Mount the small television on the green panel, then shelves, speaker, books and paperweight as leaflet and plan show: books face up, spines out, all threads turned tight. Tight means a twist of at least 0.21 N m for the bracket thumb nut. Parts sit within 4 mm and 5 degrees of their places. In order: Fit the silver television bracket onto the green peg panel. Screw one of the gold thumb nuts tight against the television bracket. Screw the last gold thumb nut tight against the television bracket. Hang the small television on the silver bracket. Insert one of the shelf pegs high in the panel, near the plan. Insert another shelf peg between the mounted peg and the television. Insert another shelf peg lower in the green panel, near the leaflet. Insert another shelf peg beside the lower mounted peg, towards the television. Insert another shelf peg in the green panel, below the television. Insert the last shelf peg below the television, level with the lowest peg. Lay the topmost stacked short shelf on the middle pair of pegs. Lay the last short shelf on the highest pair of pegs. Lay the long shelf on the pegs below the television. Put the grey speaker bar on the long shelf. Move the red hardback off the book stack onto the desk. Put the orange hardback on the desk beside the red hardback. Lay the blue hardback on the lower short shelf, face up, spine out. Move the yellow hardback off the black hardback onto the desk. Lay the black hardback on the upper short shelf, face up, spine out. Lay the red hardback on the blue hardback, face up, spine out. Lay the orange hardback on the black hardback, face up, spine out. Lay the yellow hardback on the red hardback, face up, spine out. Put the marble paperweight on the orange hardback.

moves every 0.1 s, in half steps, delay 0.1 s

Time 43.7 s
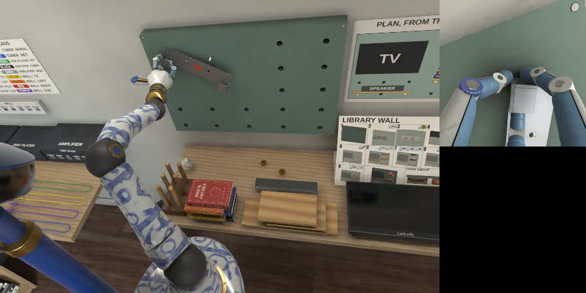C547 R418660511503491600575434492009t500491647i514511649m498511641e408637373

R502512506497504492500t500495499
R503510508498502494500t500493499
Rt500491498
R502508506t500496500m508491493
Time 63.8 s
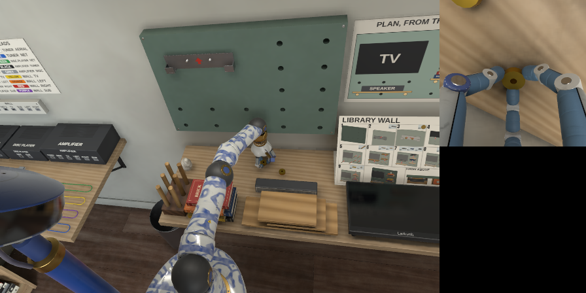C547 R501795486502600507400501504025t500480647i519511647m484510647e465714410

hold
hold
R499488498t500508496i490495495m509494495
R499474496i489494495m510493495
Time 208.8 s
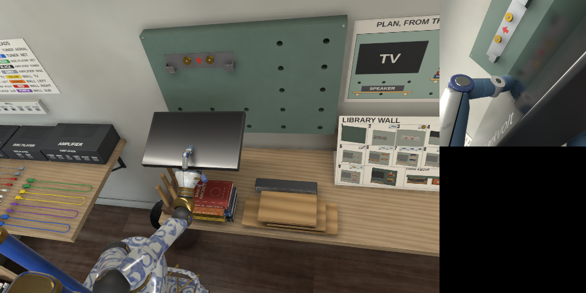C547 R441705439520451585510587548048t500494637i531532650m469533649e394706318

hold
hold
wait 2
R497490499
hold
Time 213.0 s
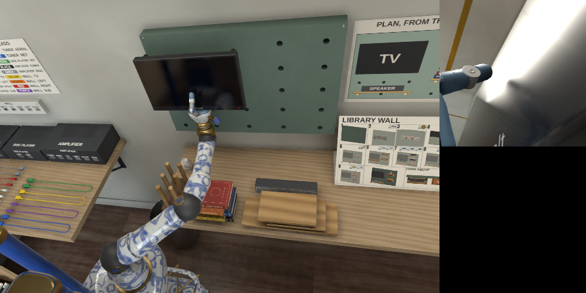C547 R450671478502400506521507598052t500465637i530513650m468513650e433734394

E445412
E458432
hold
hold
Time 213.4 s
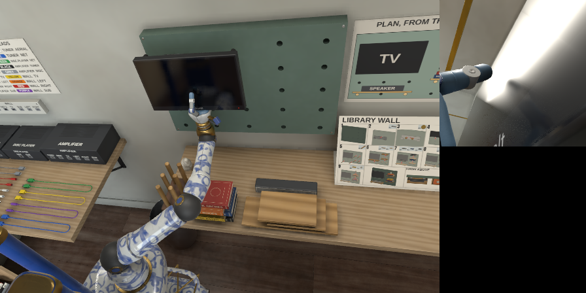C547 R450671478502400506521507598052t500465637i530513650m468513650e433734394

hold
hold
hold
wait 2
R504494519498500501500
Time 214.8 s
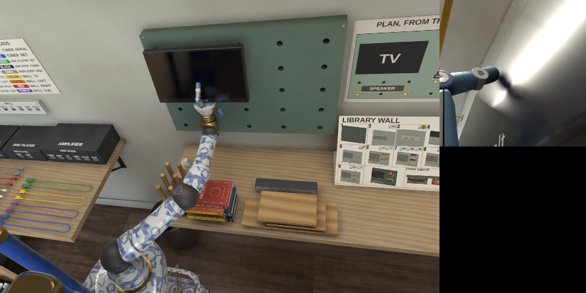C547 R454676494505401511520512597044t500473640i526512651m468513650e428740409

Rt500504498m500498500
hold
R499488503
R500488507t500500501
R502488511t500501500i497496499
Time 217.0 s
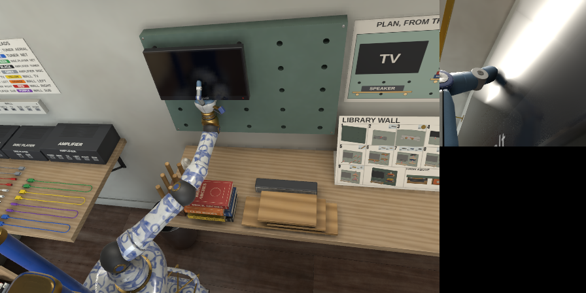C547 R454676497504400508521509597033t500472640i516508652m474509651e425743415

R500510507t500504499
R501510504t500506499
R501508502t500511497i498497499m502498500
R501508502t500515495i499497499m503497500
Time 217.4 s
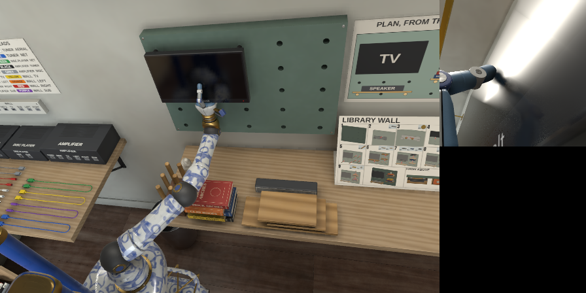C547 R454680498505401510520510597033t500470641i515507652m475507650e425744415

Rt500518493
R501494504
hold
hold
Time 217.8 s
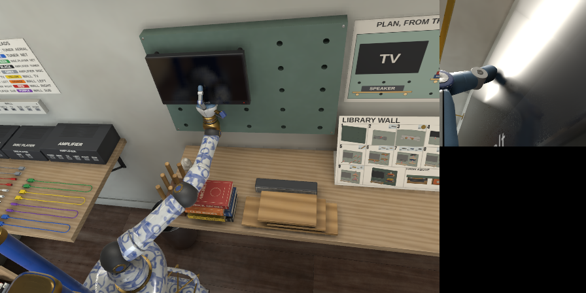C547 R454682498504400509521510597032t500471641i516508652m475507651e426745415

R501496504
R501500504
R501502504
R499502503
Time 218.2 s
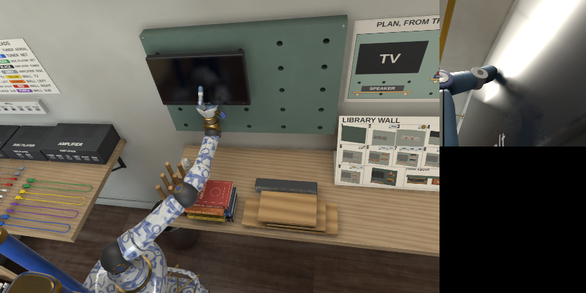C547 R454683498504400509521510597032t500471641i516508652m476508651e426746415

R498502504
R498502504
hold
Rt500503498
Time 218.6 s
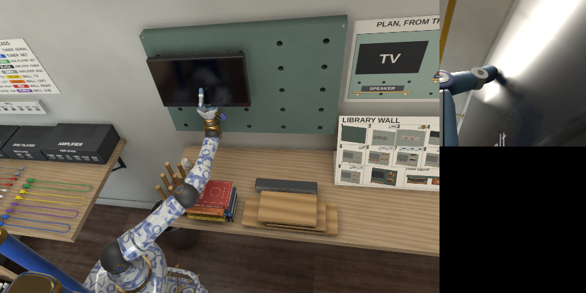C547 R454684497504400509521510597032t500472641i516508652m476508651e426747414

Rt500505497
Rt500507495
Rt500494500i504503501m497511499
Rt500481503i507505500m500516498
Rt500486503i507505499m500516498
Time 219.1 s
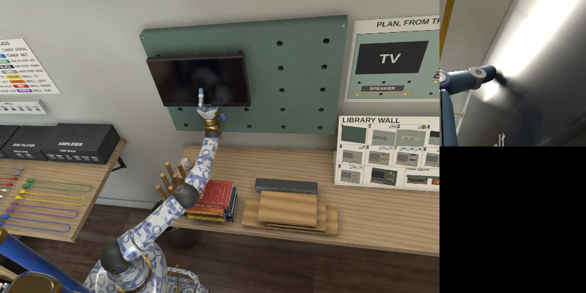C547 R454685498504401510520511597034t500469640i516508652m476508651e427746414

R500494500497500502500t500490503i507505499m498507498
Rt500496503i506505498m500495497
Rt500497503i503503499m498489497
Rt500496503i498499500m501487497
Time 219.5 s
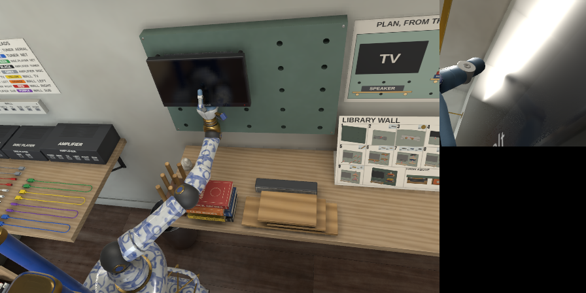C547 R454685498505401511520512597055t500453644i524514651m476521648e427746413

Rt500494502i493495501m501495499
Rt500493502i494494501m502501500
Rt500493502i494494501
Rt500493501i494494500
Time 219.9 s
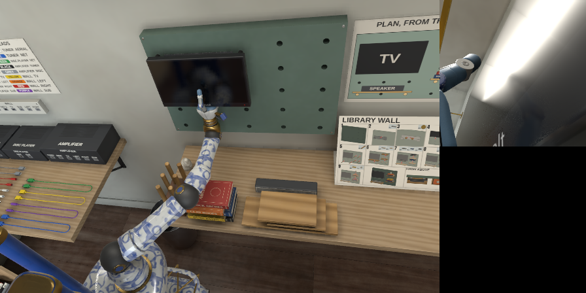C547 R454685498505401511520512597053t500447647i521511651m476511646e427746413

Rt500493501
Rt500492500i497499499
R497498499t500493500i502503499
R497514499497500502500t500493500i506507499
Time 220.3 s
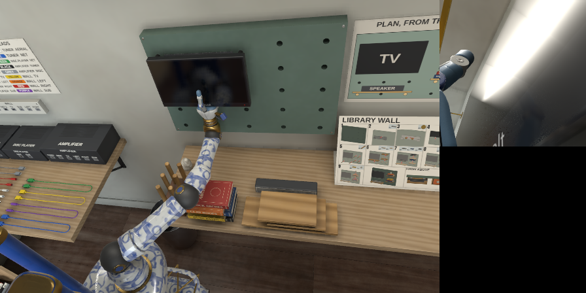C547 R454685498505401511520512597054t500438649i516506651m477513646e427746413

R499530498492500503500t500494500i506507499
R501532502483500504500t500494500i507507499
R501536502479500505500t500494499i507505500
R500530500479500505500t500493500i506501502
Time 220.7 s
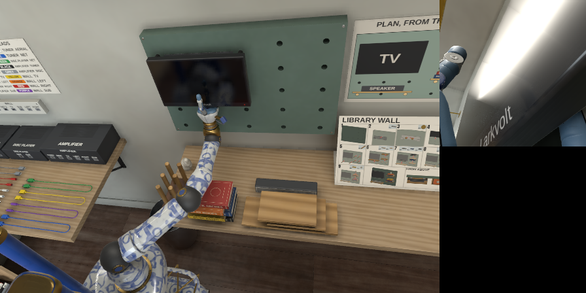C547 R454690499507402517520518596065t500429649i521514650m477513646e430746409

R500516500485500503500t500495499i501496502
Rt500494499i498496499
Rt500494498i496497497
Ri499500498
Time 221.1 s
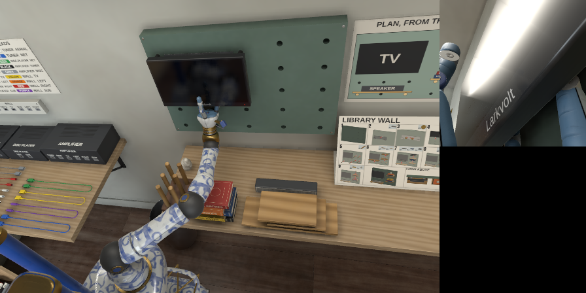C547 R454694499509404527519529594072t500422648i525513651m477513646e433745402

R500504500496500501500i498500497
R501516497483500504500i499500499
R502524496473498506500t500498500
R499522496472498505500i501501499
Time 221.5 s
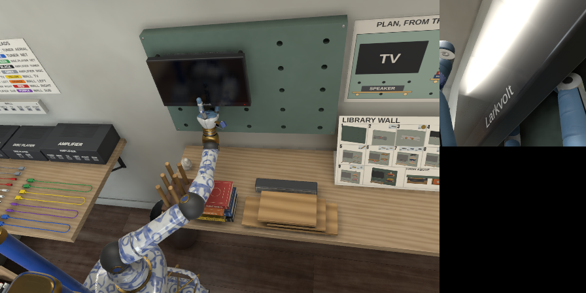C547 R454695499510406533519534592073t500417646i522512648m477513646e434743399

R499518498473500504500t500498499
R499514498476500504500
R501514497478498503500
R501514497476498504500t500499500
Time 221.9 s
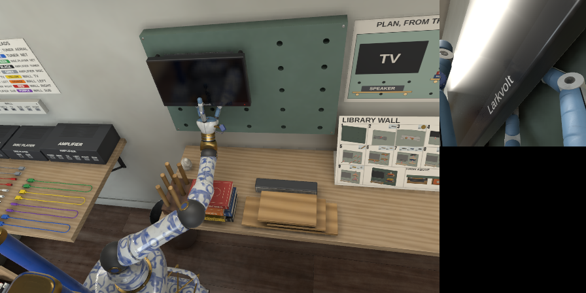C547 R454700499514415550516552584075t500415646i522513647m477513646e436737388

R499512496477500506500
R497512495477500506500
R498514494476500504500
R499516491478500503500
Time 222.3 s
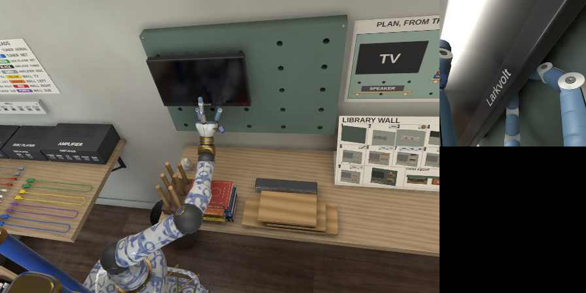C547 R454703499516425564513566574076t500414646i523513647m477513646e435731380

R499518491478498503500
R498520489476498504500
R496520483477500506500
R493524476477500506500
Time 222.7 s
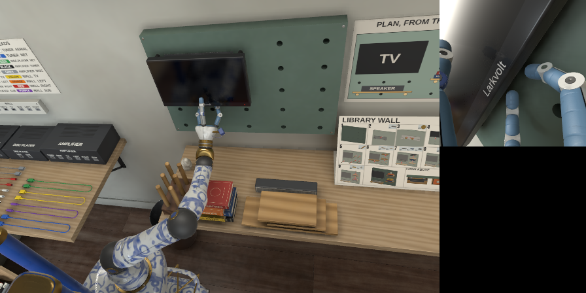C547 R454708497518437576510578562076t500414646i523513647m477513646e432724372

R492524467479500505500
R491518455484500501500
R489510449488498501500
R488504447491498501500e476478444
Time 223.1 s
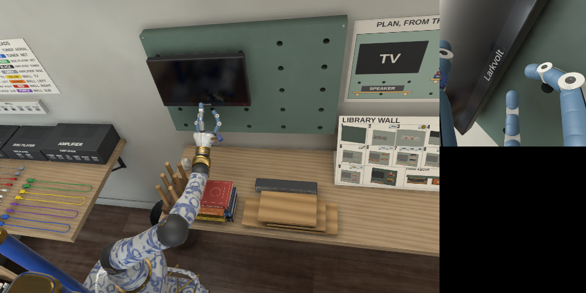C547 R452713490520449584508586550076t500414646i523513647m477513646e427716362

R488502447494500502500
R490502454494500502500
R492502464
R496500481
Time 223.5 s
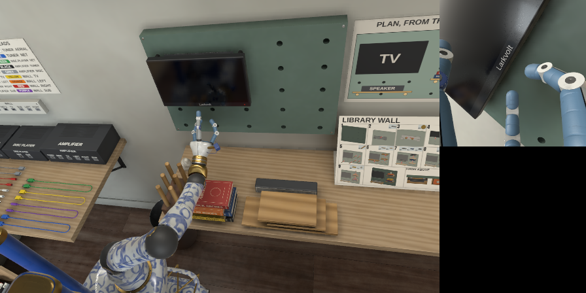C547 R450714479520455587507589545076t500414646i523513647m477513646e421711351

hold
hold
hold
R500500500498500501500
hold
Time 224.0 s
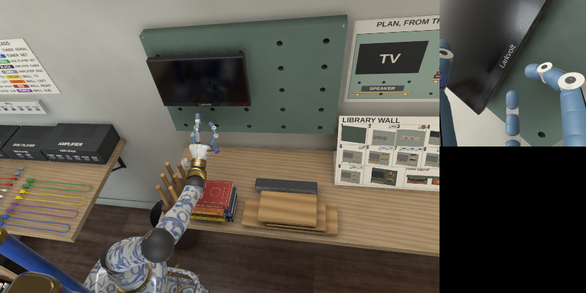C547 R449714476520455587507589545076t500414646i523513647m477513646e420710348

E507510
E520530
E531547
E532548
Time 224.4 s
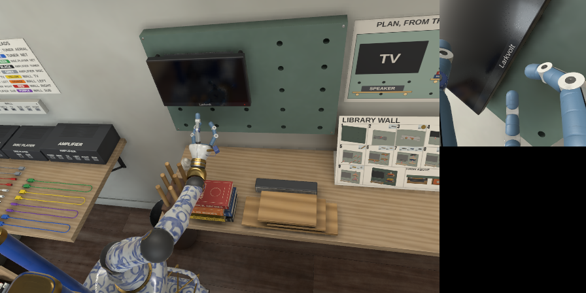C547 R449714476520456587506590544076t500414646i523513647m477513646e420710348

hold
hold
hold
hold
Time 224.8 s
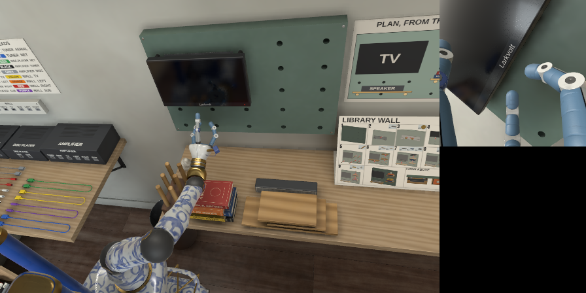C547 R449714476520456587506590544076t500414646i523513647m477513646e420710348

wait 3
Ri502501500m499501501
Rt500501500i511506503m489507504
Ri528516505m473516505
Rt500503500i540523501m460523501
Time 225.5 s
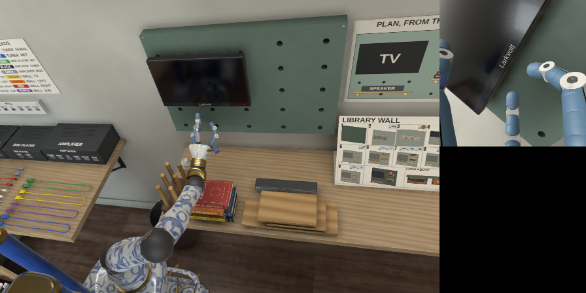C547 R449714476520456587506590544085t500415646i528516649m471516649e420710348

Rt500502500i538522496m463522496
Ri524514495m476514495
hold
hold
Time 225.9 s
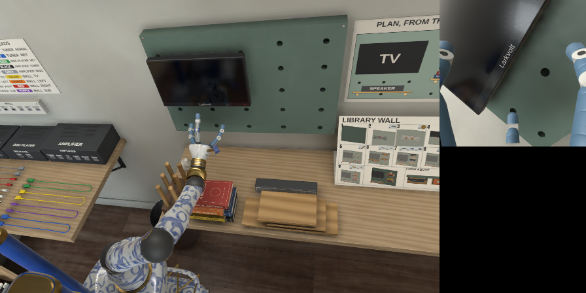C547 R449714476520456587506590544142t500417646i569540647m432540648e420710348

hold
Rt500501501
R500496496t500509501i497498500m503498500
R496488484t500514501i492495500m508495500
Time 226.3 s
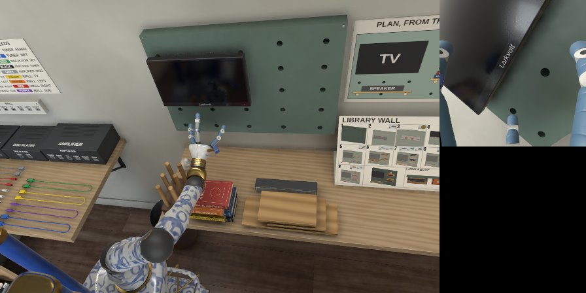C547 R449714476520456587506590544142t500418646i571541647m430541647e420710348

R496490478i491495500m509494500
R496502479t500508499i491495499m509495499
R498510487t500505499i491495499m509495499
R497508495t500505499i491495499m509495499
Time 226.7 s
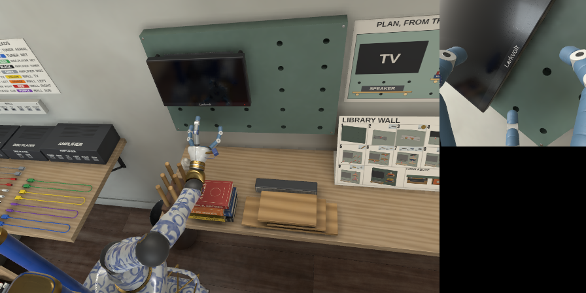C547 R448713472520456587506590544120t500432647i559534647m441534647e417709345

Rt500505500i490494500m510494500
Rt500506500i489494500m511494500
Rt500507500i489494500m511494500
Rt500508500i489494500m511494500
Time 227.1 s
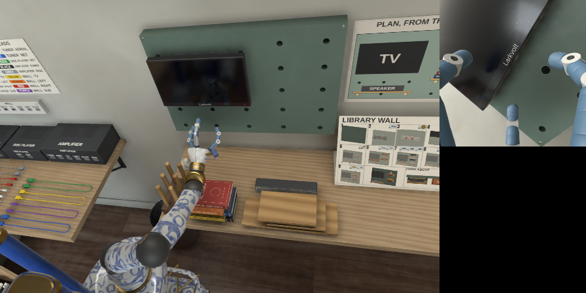C547 R448714472520456587506590544097t500439646i547527647m453527646e418709345

Rt500508500i489494500m511494500
R503502501t500508500i490494500m510494500
Rt500508500i490494500m510494500
Rt500509500i491494500m509495500
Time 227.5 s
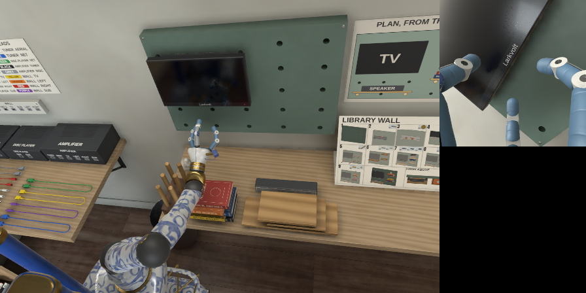C547 R448714472520456587506590544072t500449646i535520647m465520646e418709345

Rt500512500i496497500m504498500
Rt500512500i496498500m504498500
Rt500512500
Rt500504499i491495498m509495498
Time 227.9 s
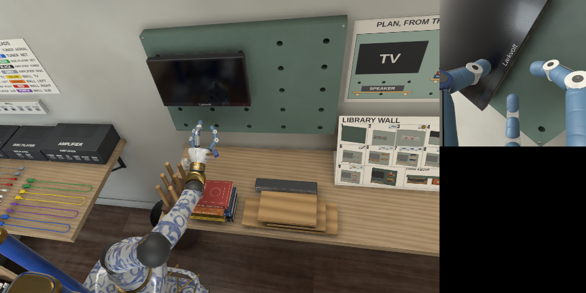C547 R448714472520456587506590544052t500463646i528516647m472516646e418709345

R500494500t500501500i499499500m501499500
R500486500t500503499i497498499m503498499e504490500
R500474500t500513497i488493495m512493495e506478499
R500464500t500502501i502502501m497501501e504466500
